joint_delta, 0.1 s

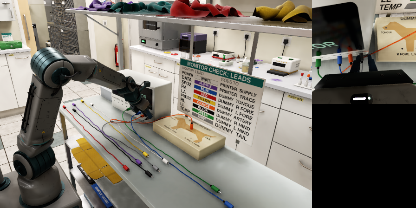R joints 65 20 75 117 -41 28 31, 581 5 928, 57 5 -82, 8 -100 0, 22. Torso joints 352. Base. Camera -21 -827 1437, 56 72 -40, 79 -61 1

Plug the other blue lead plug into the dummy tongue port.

R582454526499543506509499 B500500500
